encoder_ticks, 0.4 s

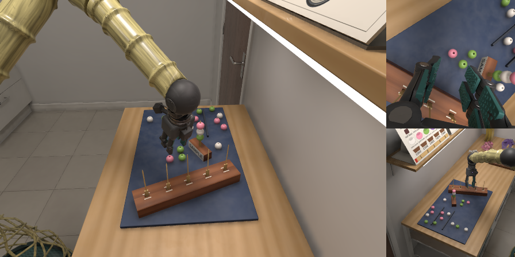R joints 131 12 -77 116 68 -79 6, 393 -694 167, 30 26 -92, 82 -55 12, 44. Torso joints 610. Base. Camera -141 -918 647, 77 23 -59, 29 -96 0
3539,2180,1166,3363,2820,1152,2116,44,610,0,0,2048

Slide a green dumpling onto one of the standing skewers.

3426,2106,1205,3343,2849,1267,2144,44,610,0,0,2048
